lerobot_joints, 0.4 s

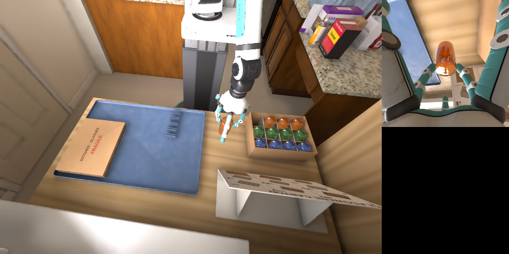R joints -19 35 112 -5 31 -3, 533 149 968, 4 -3 -100, 90 43 2, 158, tips 0 -118 127, 111 -36 129, 19 27 154, -69 95 129, -29 -9 153. Torso joints 806. Base. Camera 986 47 1552, -56 -6 -83, -14 99 2
{"j1.pos": -18.7, "j2.pos": 35.2, "j3.pos": 112.0, "j4.pos": -4.8, "j5.pos": 31.4, "j6.pos": -2.8, "grip.pos": 100, "thumb_x.pos": 0.0, "thumb_y.pos": -118.4, "thumb_z.pos": 126.9, "index_x.pos": 111.5, "index_y.pos": -36.0, "index_z.pos": 129.5, "middle_x.pos": 18.8, "middle_y.pos": 26.6, "middle_z.pos": 153.5, "ring_x.pos": -69.0, "ring_y.pos": 94.7, "ring_z.pos": 129.3, "little_x.pos": -28.7, "little_y.pos": -8.8, "little_z.pos": 153.5, "t1.pos": 805.8, "forward.pos": 0.0, "left.pos": 0.0, "turn_left.pos": 0.0}

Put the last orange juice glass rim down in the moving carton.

{"j1.pos": -30.4, "j2.pos": 29.8, "j3.pos": 114.3, "j4.pos": -1.8, "j5.pos": 35.0, "j6.pos": -27.4, "grip.pos": 100, "thumb_x.pos": 0.0, "thumb_y.pos": -118.5, "thumb_z.pos": 126.8, "index_x.pos": 111.4, "index_y.pos": -36.0, "index_z.pos": 129.5, "middle_x.pos": 14.4, "middle_y.pos": 22.6, "middle_z.pos": 152.1, "ring_x.pos": -69.4, "ring_y.pos": 95.1, "ring_z.pos": 128.8, "little_x.pos": -23.6, "little_y.pos": -5.7, "little_z.pos": 151.9, "t1.pos": 805.8, "forward.pos": 0.0, "left.pos": 0.0, "turn_left.pos": 0.0}
